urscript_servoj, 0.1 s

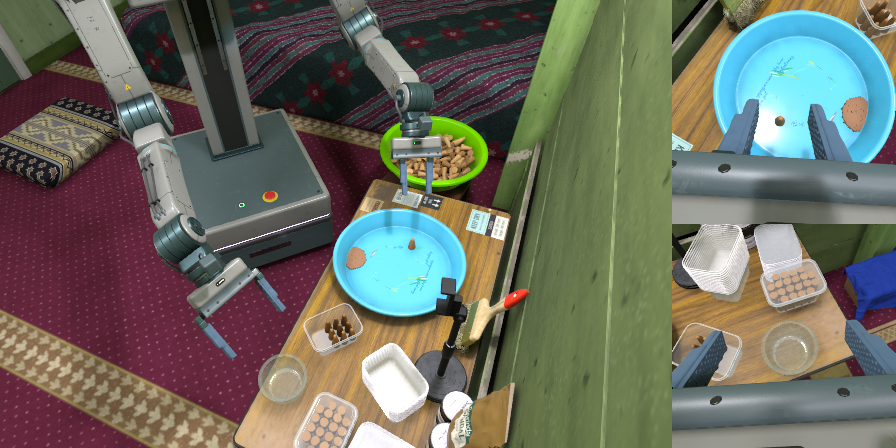R joints 22 -7 68 21 -46 144, 744 -101 201, 68 35 -64, 46 -89 0, 110. L joints -7 24 100 -143 51 -21, 535 342 186, 63 -23 -74, -34 -94 0, 45. Torso joints 525. Camera 1168 -71 927, -62 20 -76, 36 93 -5
servoj([0.3859, -0.1158, 1.1847, 0.3612, -0.8028, 2.5141]) # right
rq_move(0) # right
servoj([-0.1265, 0.4170, 1.7408, -2.4883, 0.8981, -0.3635]) # left
rq_move(151) # left
set_torso([0.525])

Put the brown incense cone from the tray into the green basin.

servoj([0.3856, -0.1155, 1.1824, 0.3625, -0.8008, 2.5125]) # right
servoj([-0.1272, 0.4157, 1.7383, -2.4879, 0.8954, -0.3662]) # left
set_torso([0.500])
